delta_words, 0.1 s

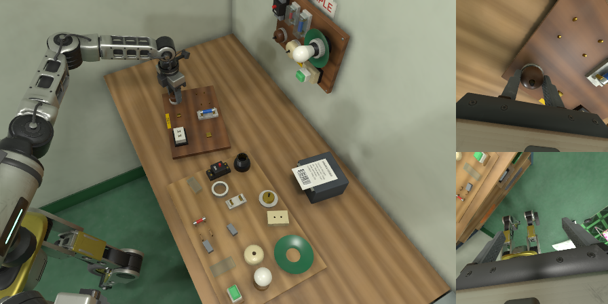R -220 602 46, 0 100 0, -9 0 -100, 110. L -206 889 873, 0 100 0, 64 0 -77, 41. Base. Camera 933, -1 82 57, 100 1 0

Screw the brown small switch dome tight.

L cw 25 close 3
